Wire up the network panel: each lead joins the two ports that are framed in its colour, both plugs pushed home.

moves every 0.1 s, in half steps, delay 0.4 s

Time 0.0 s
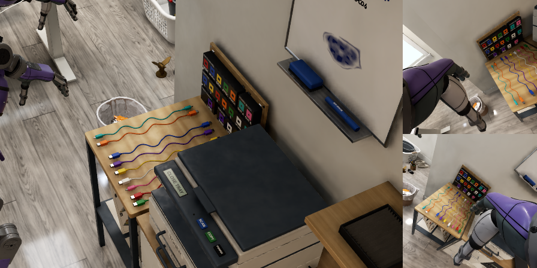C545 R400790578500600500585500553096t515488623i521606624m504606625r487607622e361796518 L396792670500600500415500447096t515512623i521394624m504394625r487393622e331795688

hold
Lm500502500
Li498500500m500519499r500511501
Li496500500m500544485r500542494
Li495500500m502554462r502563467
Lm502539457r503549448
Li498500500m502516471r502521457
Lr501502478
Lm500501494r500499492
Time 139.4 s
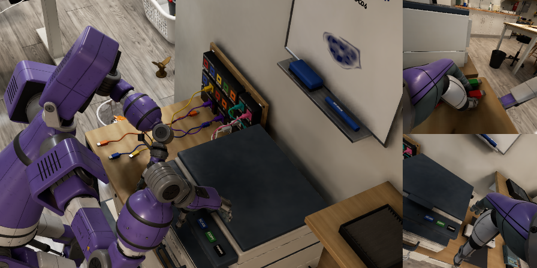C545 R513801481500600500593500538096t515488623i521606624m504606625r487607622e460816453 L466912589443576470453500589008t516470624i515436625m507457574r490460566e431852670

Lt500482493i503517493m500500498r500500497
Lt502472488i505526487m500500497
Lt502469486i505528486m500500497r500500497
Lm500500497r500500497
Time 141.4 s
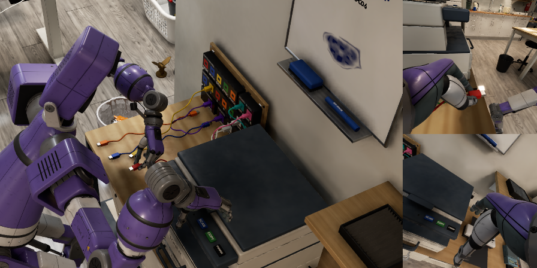C545 R513801481500600500593500538096t515488623i521606624m504606625r487607622e459816452 L464880599450580465443500582003t516466624i516441625m507455563r490457555e421835682

L493390533502482499500e458452511
L494392531500480500500t506471487e461454507
L495392530500480500500
L498402526499480503500
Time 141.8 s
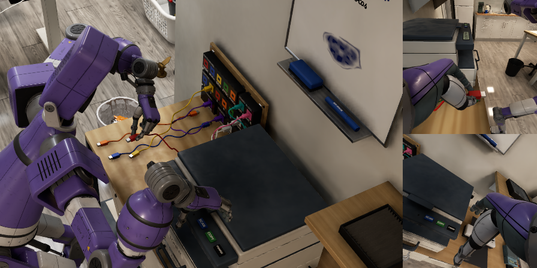C545 R513801481500600500593500538096t515488623i521606624m504606625r487607622e459816452 L462852608459583461432500573002t514465624i517441625m507455562r490456555e407820688

L500404525500478500500t506474489i504526488
L509434520502470499500t505478491i503522490
L517466516505458497500t504485495i502515495
L524500510507448496500t502487496i502513496
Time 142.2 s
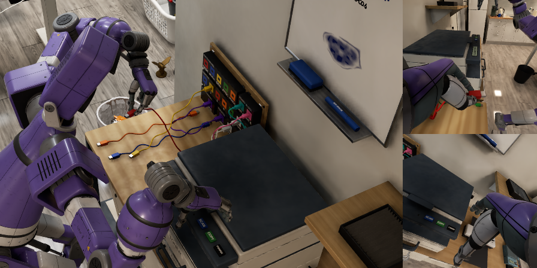C545 R513801481500600500593500538096t515488623i521606624m504606625r487607622e460816453 L461830614465583456422500562002t515465624i517441625m507455562r490456555e400812689

L528524506509442495500
L535546506510436497500t500487496i502514495
L543558509508438498500t500483494i503517493e493496499
L547570511504446500500t500480493i503520492e504500500
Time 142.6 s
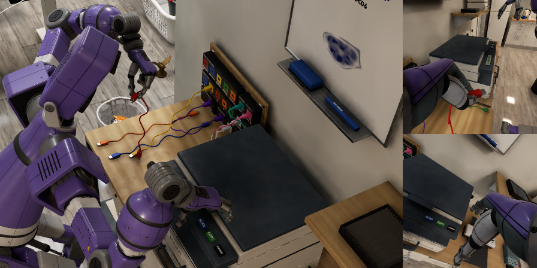C545 R513801481500600500593500538096t515488623i521606624m504606625r487607622e460816453 L465821618480585451408500538003t518466624i516440626m507455562r490456555e394809690

L548572513502460499500t501477491i504522490
L545560517502476499500t501474490i505525489
L545546526502486499500t501472488i505527487
L549540537505480502500t502471486i504529485
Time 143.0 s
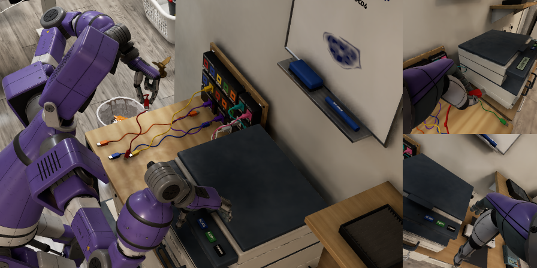C545 R513801481500600500593500538096t515488623i521606624m504606625r487607622e460816453 L474833619502588452400500497003t518466624i516441625m507455562r490456555e392808690

L554542550511468503500t501478491i504522490
L554540555516454505500t501477491i504523490
L549538558519444506500t502474489i504526488e551488489
L544536556518438508500t503471487i502529485
